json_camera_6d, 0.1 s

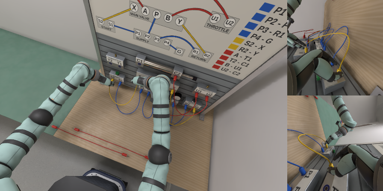R -30 -72 740, -4 -5 100, -94 -32 -5, 14, tips 12 21 104, 13 59 105, 5 36 60. L -211 -81 843, 9 -4 99, -90 -42 7, 15, tips 13 -20 104, 13 -59 105, 6 -36 61. Base. Camera 809, 11 -49 -86
{"right": {"position": [-0.030, -0.072, 0.740], "rotation": [-0.326, 0.945, 0.032, -0.945, -0.324, -0.051], "gripper": 0.014, "thumb": [0.012, 0.021, 0.104], "index": [0.013, 0.059, 0.105], "middle": [0.005, 0.036, 0.060]}, "left": {"position": [-0.211, -0.081, 0.843], "rotation": [-0.418, 0.905, 0.077, -0.903, -0.423, 0.068], "gripper": 0.015, "thumb": [0.013, -0.020, 0.104], "index": [0.013, -0.059, 0.105], "middle": [0.006, -0.036, 0.061]}, "base": [0.000, 0.000, 0.000]}

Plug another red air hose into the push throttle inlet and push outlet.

{"right": {"position": [-0.030, -0.065, 0.726], "rotation": [-0.380, 0.924, 0.048, -0.925, -0.381, -0.001], "gripper": 0.013, "thumb": [0.013, 0.020, 0.105], "index": [0.013, 0.057, 0.106], "middle": [0.005, 0.036, 0.062]}, "left": {"position": [-0.218, -0.074, 0.828], "rotation": [-0.360, 0.929, 0.088, -0.931, -0.364, 0.024], "gripper": 0.014, "thumb": [0.013, -0.021, 0.105], "index": [0.013, -0.057, 0.106], "middle": [0.006, -0.037, 0.062]}, "base": [0.000, 0.000, 0.000]}
